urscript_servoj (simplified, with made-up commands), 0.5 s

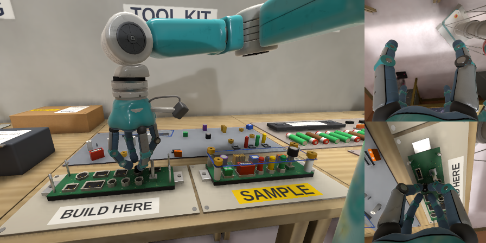R joints 77 58 -77 118 86 -82 -5, 394 -197 894, 1 0 -100, 15 99 0, 18, tips 0 -15 123, 16 0 123, 0 16 123, -16 0 123. L joints 89 103 -54 119 -59 107 -46, 311 399 1148, 0 0 -100, 0 -100 0, 126, tips 0 73 123, 73 0 123, 0 -73 123, -73 0 123. Torso joints 421. Base. Head -46 17. Camera 142 -67 1059, 67 -69 -29, -72 -70 0
right: servoj([1.3497, 1.0128, -1.3382, 2.0682, 1.4973, -1.4268, -0.0895])
right: rq_move(219)
right: set_thumb([0.000, -0.015, 0.123])
right: set_index([0.016, 0.000, 0.123])
right: set_middle([0.000, 0.016, 0.123])
right: set_ring([-0.016, 0.000, 0.123])
left: servoj([1.5477, 1.7941, -0.9381, 2.0753, -1.0223, 1.8757, -0.8075])
left: rq_move(0)
left: set_thumb([0.000, 0.073, 0.123])
left: set_index([0.073, 0.000, 0.123])
left: set_middle([0.000, -0.073, 0.123])
left: set_ring([-0.073, 0.000, 0.123])
set_torso([0.421])
set_base([0.000, 0.000, 0.0000])
set_head([-0.7988, 0.2968])

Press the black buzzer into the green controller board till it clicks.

right: rq_move(235)
right: set_thumb([0.000, -0.011, 0.123])
right: set_index([0.010, 0.000, 0.123])
right: set_middle([0.000, 0.010, 0.123])
right: set_ring([-0.010, 0.000, 0.123])
set_base([0.000, 0.000, 0.0003])
